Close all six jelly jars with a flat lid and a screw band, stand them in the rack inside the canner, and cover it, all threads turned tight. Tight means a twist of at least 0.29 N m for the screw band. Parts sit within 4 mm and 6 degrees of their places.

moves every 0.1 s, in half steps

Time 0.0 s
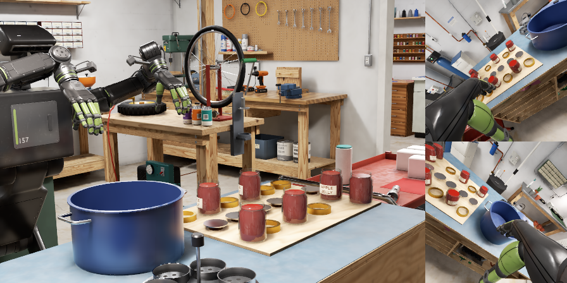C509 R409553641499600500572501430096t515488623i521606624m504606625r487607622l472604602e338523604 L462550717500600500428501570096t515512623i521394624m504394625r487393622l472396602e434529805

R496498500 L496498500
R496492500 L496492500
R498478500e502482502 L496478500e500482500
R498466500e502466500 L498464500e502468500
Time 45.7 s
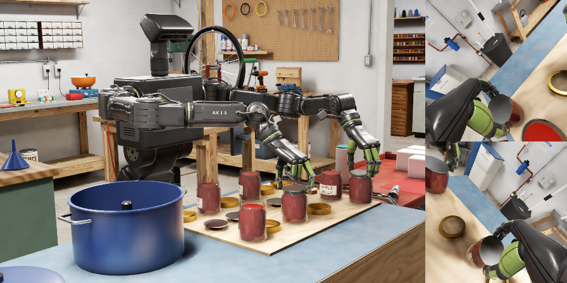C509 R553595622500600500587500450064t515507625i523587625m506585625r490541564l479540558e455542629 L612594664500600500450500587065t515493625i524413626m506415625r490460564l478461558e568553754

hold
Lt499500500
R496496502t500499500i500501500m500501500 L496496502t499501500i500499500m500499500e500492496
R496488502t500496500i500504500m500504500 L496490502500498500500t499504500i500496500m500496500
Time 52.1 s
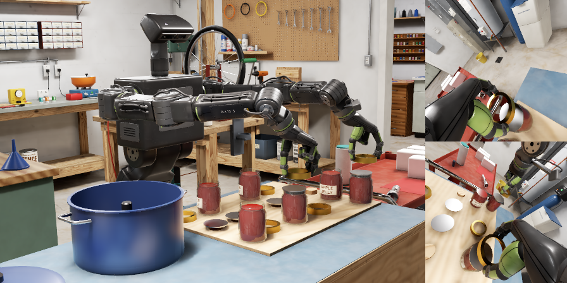C509 R556583621499600500588501547065t515507625i524587626m506587625r490542556l478541551e468540638 L614582665499600501404499472065t515492624i524412625m506412625r490457556l478458551e555538728

R496494500
hold
hold
hold
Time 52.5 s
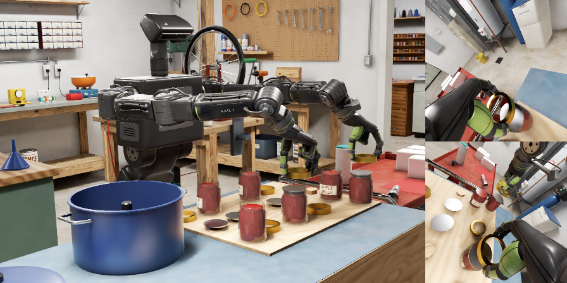C509 R556583621499600500588501547065t515507625i524587626m506587625r490542556l478541551e468539638 L614582665499600501404500472065t515492624i524412625m506412625r490457556l478458551e555538728

hold
hold
R494498504 L494498506
R492498505 L494498506
R494498504
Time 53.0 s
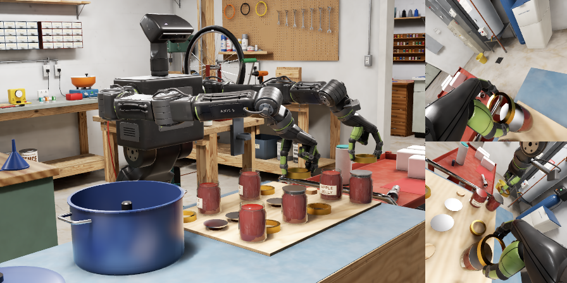C509 R556583621499600500588501547065t515507625i524587626m506587625r490542556l478541551e467539637 L614582666500600501404500472065t515492624i524412625m506412625r490457556l478458551e556538729

hold
Rt499510500i500495500r500501500
R494500504500498500500 L494500502
R492504505500496500500 L490504501
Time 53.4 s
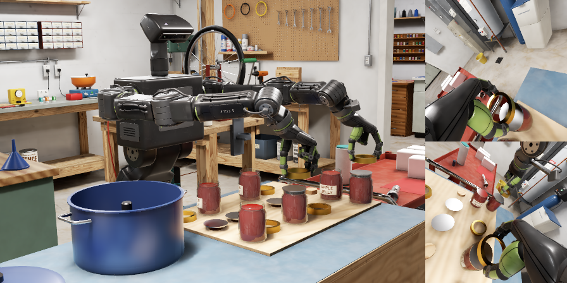C509 R556583622499600500588501548065t515506625i524587625m506587625r490543556l478541551e467540637 L614583665499600501404500472065t515492624i524412625m506412625r490457556l478458551e556538729

R490512505500494500500 L488510499498500500500
R488520505500492498500 L486516497
R488526507500492498500 L488524497
R490530505502494500500 L490528499
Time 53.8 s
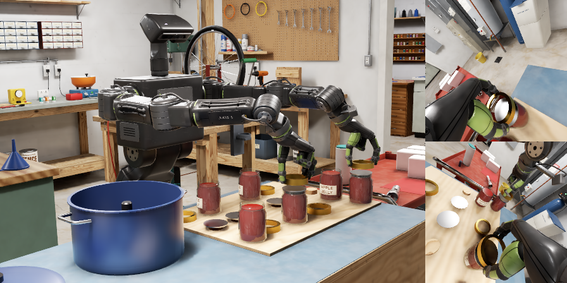C509 R554589622500600500585500552065t514506625i524587625m506587625r490543556l478541551e466543636 L612588664499600500404499472065t515492624i524412625m506412625r490457556l478458551e556541729

R494528502 L490528501
R496522504t501510500 L494522502
R496514504 L496516502
R496508504 L496510504
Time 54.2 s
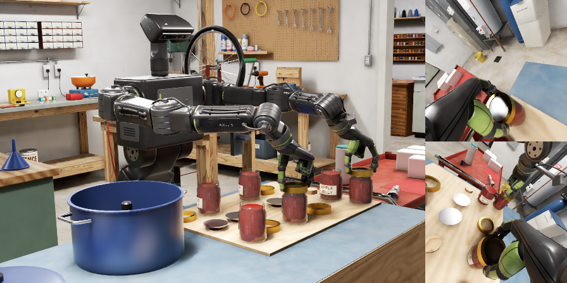C509 R554594622500600501585500553065t515506625i524587625m506587625r490543556l478541551e466546637 L611593664499600500404499472065t515492624i524412625m506412625r490457556l478458551e556544729

R496504502498504500500 L496504504500504498500
R496500504498516500500 L496502504500512500500
R496500502500534500500 L496502504500526500500
R498500502500556500500e452488469 L496502504500542500500
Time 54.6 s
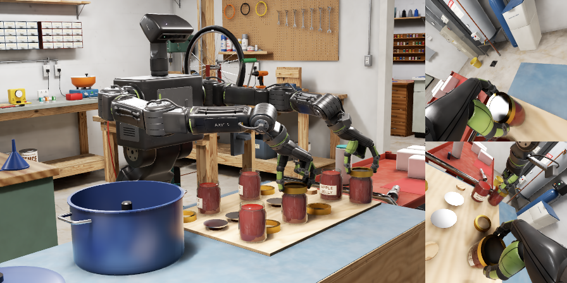C509 R554594622499600500593500536065t514506625i524586625m506587625r490543556l478541551e462546633 L611593664501600500401501486065t516492625i524412625m506412625r490457556l478458551e559544733

R498500502500570498500t503511500 L496502504500552502500
R496500504500574498500 L498502504500556502500
R498500504500574500500 L498502504498556500500
R498502504502576500500 L498504504498558500500
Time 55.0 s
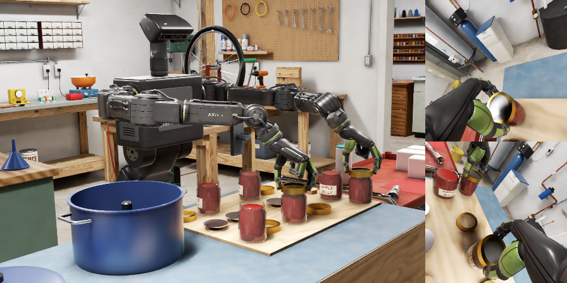C509 R553594622500600500598500482065t515507625i524587625m506587625r490543556l478541551e453539628 L611593664500600499404500527065t516492625i524411625m506412625r490457556l478458551e566546745

R500500504502578500500e513496507 L498504504500558500500e517504541
R500500504500580500500e525528512 L498502504500560500500
R500500502500590500500 L498502504500566502500
R500500502500600500500 L498504504500574502500
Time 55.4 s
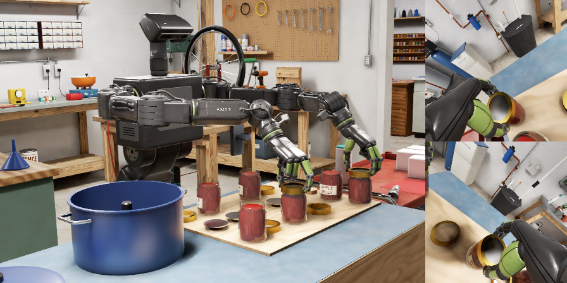C509 R553594622500600501568500426065t515506625i524587625m506587625r490543556l478541551e458540631 L611593664500600500427500568065t516492625i524411625m506412625r490457556l478458551e569547754

R502500502500604500500 L498504504500578500500
R502500502500604500500 L500502504498578500500t498490499r500499500
R498500500500598502500 L500502504498572500500
R496500500500588502500 L500502502500564500500
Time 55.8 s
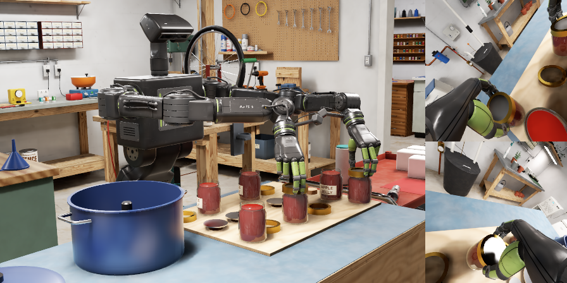C509 R554594622500600501499501400065t516506625i524586625m506587625r490543556l478541551e474541644 L611593665500600500474500597065t516492624i524412625m506412625r490457556l478458551e569550754

R496500502500568502500 L498502500500550500500
R496500502500546500500 L496502500500536500500
R494500502500526500500 L496500500500522500500
hold
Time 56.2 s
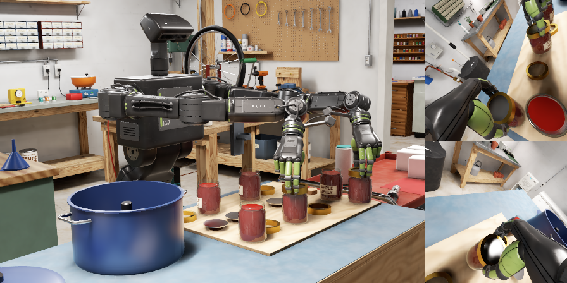C509 R554594623500600500469500405065t516506625i524587625m506587625r490543556l478541551e485543657 L612593665499600500496500600065t515493624i524412625m506413625r490457556l478458551e566549747

hold
Rt501510500i498495500m500496500 Li500505500
Rt501505500i499498500m500498500 L496500502500500498500t499495500i500502500m500502500
R496500500500498500500t500499500i501500500m500501500 L496500502500498498500t500501500i500499500m500499500
R496500500500488500500t500497500i501502500m500502500 L496500502500494500500t500502500i500497500m500497500
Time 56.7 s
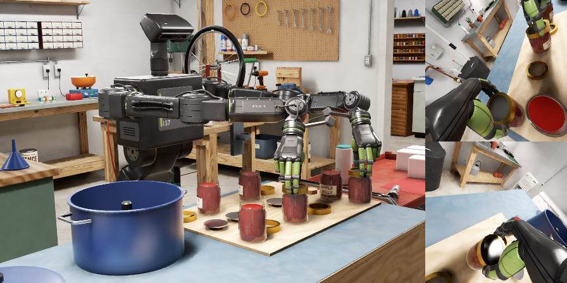C509 R554594623500600500470500405066t516506625i524587625m506588626r490543556l478541551e485543657 L612593665500600499496501600066t515493624i524412625m506412625r490457556l478458551e567550748

R496500500500474500500t500496500i500504500m500504500 L496500500500490500500t500504500i500496500m500496500
R496498500500452500500t499491500i500510500m500509500r500498502l500499501e456490441 L496498500500484500500t500511500i500490500m500490500r500502502l500501502
R494496500500432500500t499493500i499508500r500497504l500499503 L494496500500476500500i500493500m500493500r500503504l500501503
R494496498500414500500r500498507l501497504 L494496502500468500500t500506500r500502507l501502506e508494523
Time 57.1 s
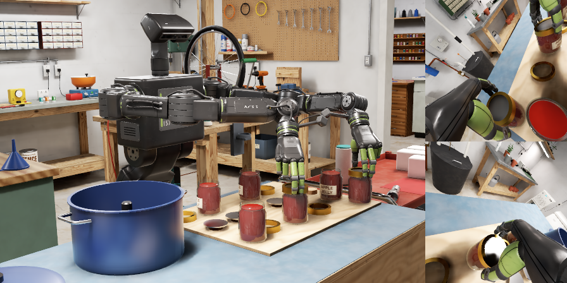C509 R554595623499600500505500400083t515498625i524596626m506595626r490541558l478541552e475541645 L612594665500600500483500599085t515503624i524403625m506404625r490459558l478459552e568550752

R496496500500400498500r500499506l501499506 L494496502500462500500i499500500l500501504
R496496500502396498500l500500504e423502439 L498496502500460500500t500499500r500500503
R496498500502398500500r500500502l501500503 L498496500500462500500r500500502l500500502
R498498500500404500500r500500502l500500502 L496498500500464500500r500500502
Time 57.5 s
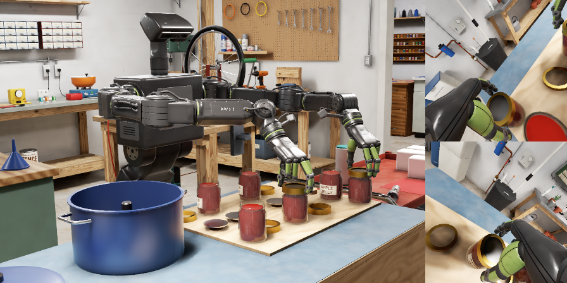C509 R554595623499600500573501431085t515497625i524597625m506597626r490540564l478540557e459541631 L612593665500600499456500590086t515504624i523403625m506403625r490459563l478460556e569548756

R498500500500412498500r500500502e468510480 L496500500500466500500
R498496500500420498500r500500502 L498498500500470500500r500500502l501500501
R498496500500426500500l501500501 L498496502500474500500l501500501
R500496500502440500500 L498494502500478500500
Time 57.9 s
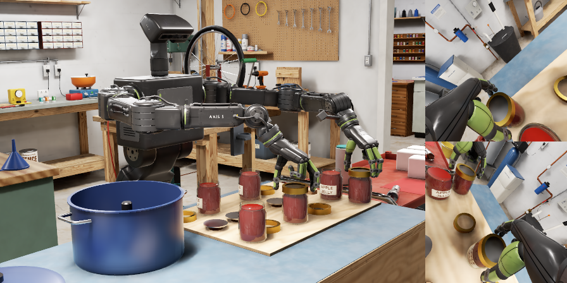C509 R554595623499600500599500487085t515497625i524597625m506597626r490540566l478539559e454544628 L612594665500600499436500577085t515503624i523403625m506403625r490459565l479460558e570547756

R498500500502460498500 L496498500500484500500l500501501
R498498500500478498500
hold
hold
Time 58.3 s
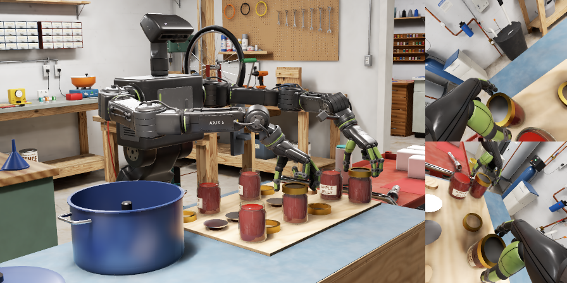C509 R554595622500600500600500507085t515497625i524597625m506597626r490540566l479539559e455547629 L611594664500600499431500572085t515503624i523403625m506403625r490459566l478461559e570547756

R496498502
L498498502500498500500
hold
hold
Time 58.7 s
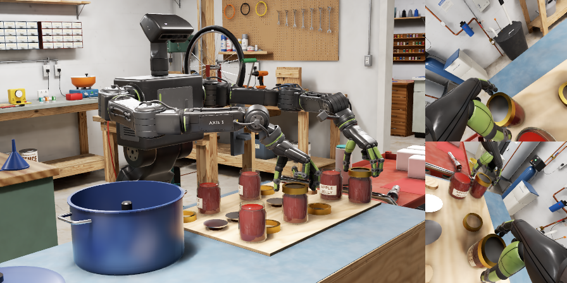C509 R554595623500600500600500507085t515497625i524597625m506597626r490540566l479539559e455547629 L612594665500600499430500572085t515503624i523403625m506403625r490459566l478461559e569547756

hold
hold
R498496500 L498496500
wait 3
R496498502500498500500t500511500i500488500m500489500 Lt500487500i500512500m500512500
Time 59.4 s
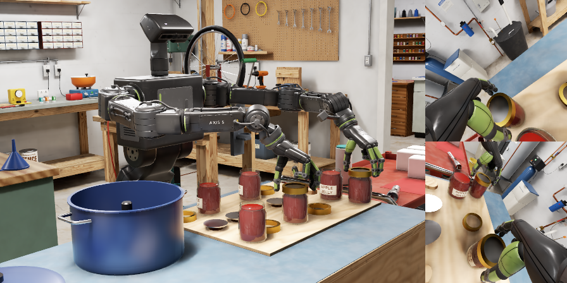C509 R554595622500600500600500507085t515497625i524597625m506597626r490540566l479539559e455547629 L612594664500600499430500572085t515503624i523403625m506404625r490459566l478461559e569547755

R496498502500500500500
R498500500500512500500t500510500i500489500m500488500 L496498502500504500500t500487500i500511500m500512500
R498500500500528500500t500503500i500502500m500495500 L496500500500512500500t500499500i500497500m500498500
R496500500500550500500t501501500i500499500m500499500e496476496 L498498500500520498500t500495501i500498501m500498500r500500499l501500499
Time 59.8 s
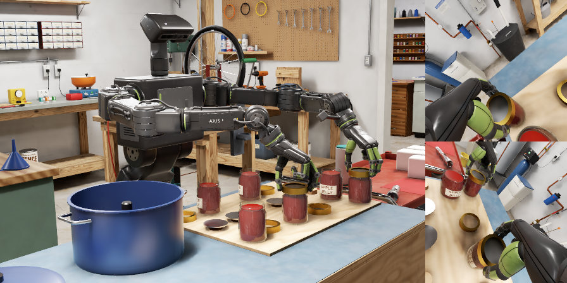C509 R554595622500600501600500492067t514505625i524588626m506587626r490540566l479539559e454546629 L612594664500600499435500576068t515495624i523411626m506412626r490459566l478461559e569547756

R496500500500568500500t501506500i500497500m500498499r500500498l500500498 L496498500500526500500t500491501i500501501m500500499r500500497l501499497
R496500500500580500500t501509500i500494500m500496499r500500497e515502509 L498498502500530500500m500503499e500504494
R498500502500590500500i499495500m500495499l501500497e529520518 L498498502500532500500t500491500i500504500m500505500r500500497
R500500502500598500500t501509500i499494500m500493500r500500497l501500497 L498498500500536500500m500505500r500500497l501500498
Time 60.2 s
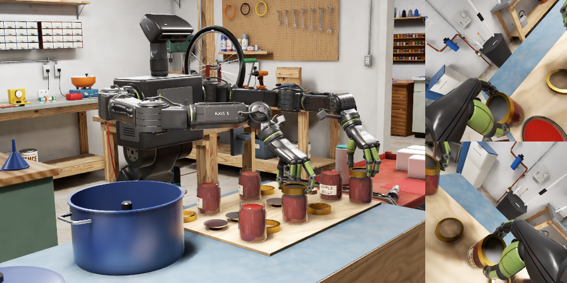C509 R554595622500600500576500435066t514506625i524587625m506588625r490540563l479539557e456544630 L611594665500600500454500589066t516493625i523412626m506412625r490459563l479460556e570548756

R500500502500602500500t502509500r500500497 L498498500498538500500l500500498
R498498502500604500500t502510500l500500498 L498498500498538500500r500500497l500500498
R498500504500604500500i500496500m500495499r500500497l500500498 L496498500500538498500r500500497l500500498
R496500504500596500500 L496498500500536498500l500499498
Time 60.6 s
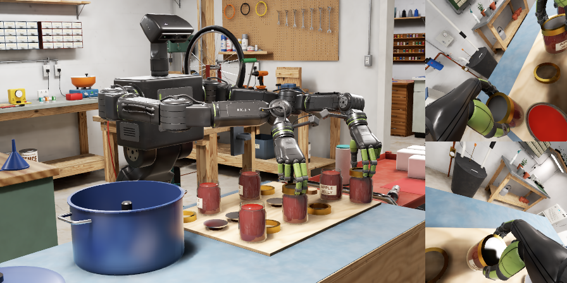C509 R554595622500600500509500400065t514506625i524586625m506586625r490540560l479539554e472544641 L612594664500600500481500598066t516493625i523412626m506412625r490460559l479460554e568550752

R496498504500580500500r500501497l500501498 L496498500500530500500t499492500r500499497l500499498
R494500502500558500500 L496498502500522500500
R494500502500536500500 L494498502500514498500
R494498500500518500500r500501498l500501498 L494498500500508498500r500499499l500499499
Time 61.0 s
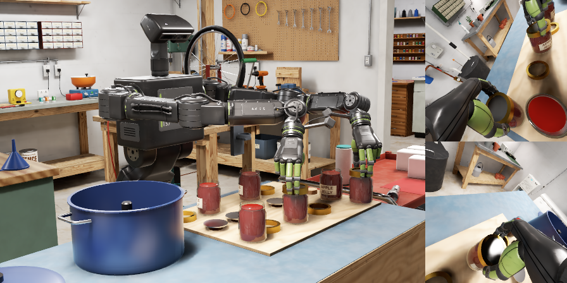C509 R554595622500600500471500404065t515506625i524586625m506587625r490541558l479540553e484545656 L612594665500600500496500600066t516493625i524412626m506412625r490459557l478459552e567549748

hold
R494498500500502500500 Lt498491500r500499499
Rr499501499l500501499
hold
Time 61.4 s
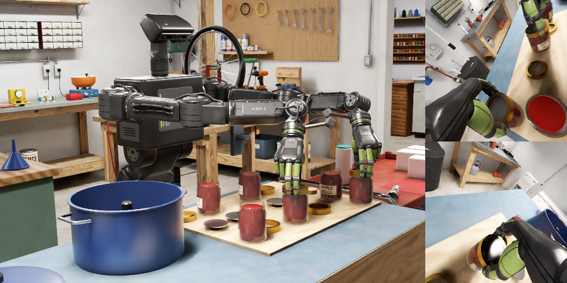C509 R554595622500600500469500405065t516506625i524586625m506587625r490542556l478542551e485545657 L612594664500600500497500600066t515493625i524412626m506412625r490458556l478458551e566549747

Rt501509500 Lt500492500r500499499
Rt500504500i500498500m500498500 Lt500497500i500501500m500502500r500499500
R496498502500498500500t500499500i500501500m500501500r501499500l500499500 L496498502500498500500t500501500i500499500m500499500r500501500
R496498502500490500500t500497500i500503500m500503500 L496498502500496500500t500503500i500497500m500497500r500501500
R496498500500478500500t500495500i500505500m500505500e480494471 L496498502500492500500t500505500i500495500m500496500
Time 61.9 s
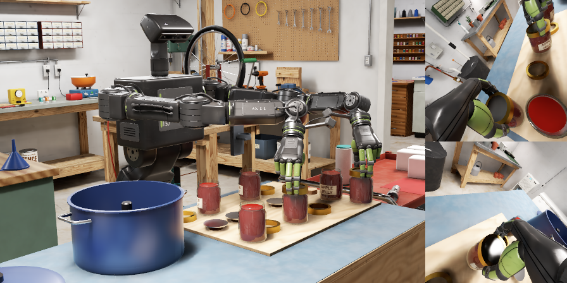C509 R554595622500600500472500404068t516505625i524588625m506588625r490541556l478541551e484545656 L612594664500600500495500600069t515494625i524411626m506410625r490458556l478458551e567549748

R494498500500460500500t500491500i500510500m500510500r500500503l501499503 L496496502500484500500t500508500i500492500m500492500r500501502l500501501
R494498500500438500500t499494500i500508500m500508500r500499504 L494496500500476500500i500494500m500494500r500501506l500500503
R494500498502418500500i500504500m500505500r500499507l501499506 L494496500500470500500t500505500r500501505l500501504
R496498498502404500500 L496496500500464500500l501503504
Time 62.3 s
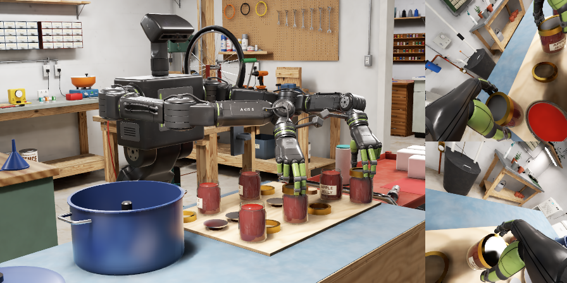C509 R554596622499600500517500402085t515497625i524597626m506597625r491540560l479540554e472544641 L612594664499600500478500598084t515502625i524403626m506403625r490459561l478459554e568550752

R496498500500398500500e423502439 L496496500500462498500i500500499r500500502l501502505
R498498502500396498500r499500502l500500502 L496496500500462498500r500500502e505488508
R498496502502402498500r499500502l500500502 L498498502500464500500
R498496500502410500500e460506479 L496498502500466500500r500500502l500500502
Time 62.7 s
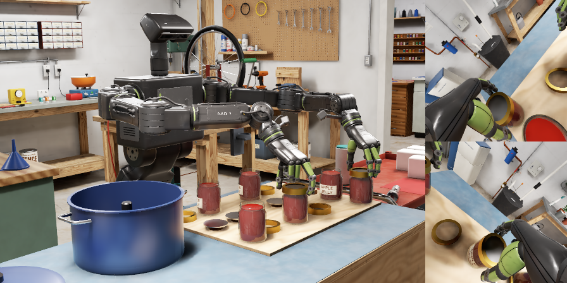C509 R554596623499600500581500442085t515497625i524596626m506597625r490540564l479540558e457545630 L612594664500600500452500587085t515503625i524403625m506403625r490459563l479461558e569548756

R498498498500418500500r500500502 L496498502500468500500r500500502
R500496498500426498500l500500501 L498496502500472500500
R500496500502436498500 L498496500500476500500r500500502
R498498500500454500500l500499501 L496498500500484500500
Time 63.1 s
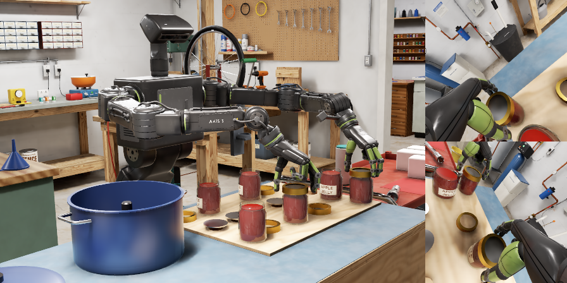C509 R554595622500600500600500494085t515497625i524596626m506597625r490540566l478540559e454548629 L612594664500600500434500575085t515503625i524403625m506403625r490459565l478461560e570547756

R496498502500472500500 L496498502500490500500
R496498502500486498500 L498498502
hold
hold
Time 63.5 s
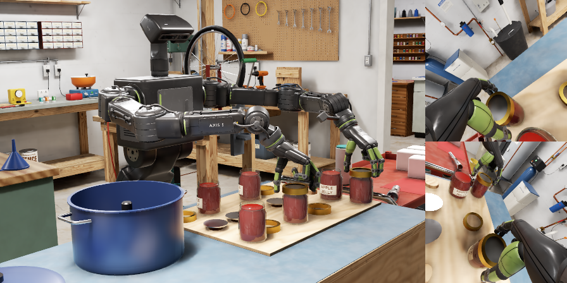C509 R554596622501600500600499508085t515497625i524596626m506597625r490540566l478539560e455549629 L612594665500600500431500572085t515503625i524403625m506403625r491459566l478461560e569547755

hold
R498498502t500507500i500492500m500492500 Lt500494499i500509500m500508500
R498498502500502502500t500511500i500489500m500488500 Lt500490499i500513500m500512500
R498500502500512500500t500511500i500489500m500488500 L496500502500504500500t500490500i500513500m500512500
R498500502500528500500t500502500i500501500m500499500 L496500502500510500500t500495500i500501500m500505500
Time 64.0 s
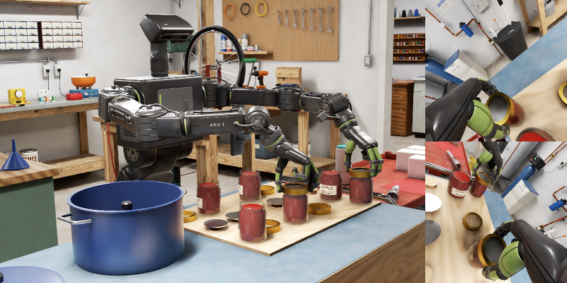C509 R554596623500600500600500504067t515505625i524588626m506588625r490540566l478539560e455549629 L612594664500600500432500573067t515495624i524413625m506413625r491459566l478461560e569547755

R496500500500550500500t501501500i499500500m499500500r500500499l501500499e498482496 L496500502500518500500t500498500i500501500m500501500
R494500500500568500500t501506500i499498500m500498499r500500497l501500497 L496500502500526500500t500494500i500503500m500502499r500500499l500500499
R496498502500580500500t501508500 L498498502500530500500t500490500i499508500m500505499r500500497l501500497
R498498502500590500500t501509500i500494500m500494500r500500497 L498498502500532500500t500490500m500506499
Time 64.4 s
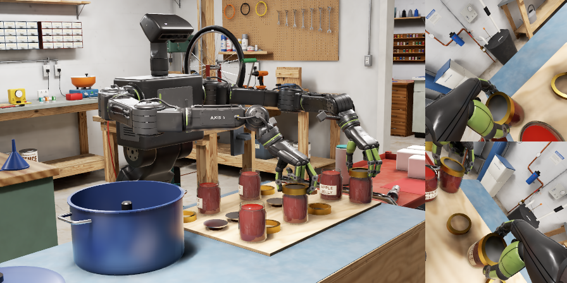C509 R554596622500600500591501458066t515507625i524588626m506588625r490540564l479539558e455545629 L612594664500600500446500584066t516494624i524412625m506412625r491459565l479461559e569548756

R500498502500596500500t501509500i500493500m500494500r500500497l501501497 L496498502500536500500t499489500i499508500r499500497
R500498502500602500500m500494500 L496498502500538500500r499500497l501499497
R498498502500604500500t501510500i499494500r500500497 L498498502500538500500
R498498502500604500500r500500497l500500498 L498498502498540500500r500500497
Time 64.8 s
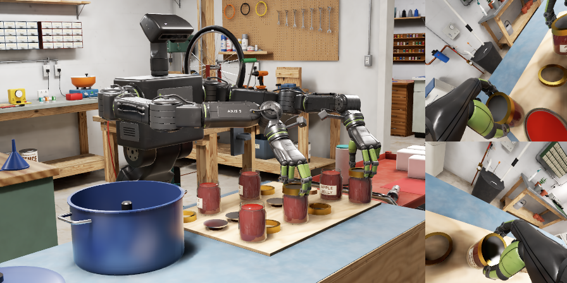C509 R554596622500600500537500407065t515506625i524587625m506587625r490540561l479540555e467544637 L612595664500600500471500596065t516493624i524413625m506413625r490460561l479460555e569550754

R498498502500594500500l500500498 L498498502498536500500r500499497l500500498
R496498502500582500500 L496498500500530498500
R494498502500560500500t502510500r500501498l500501498 L496498500500522498500r500499497l500500498
R494498502500536500500 L496498500500514500500
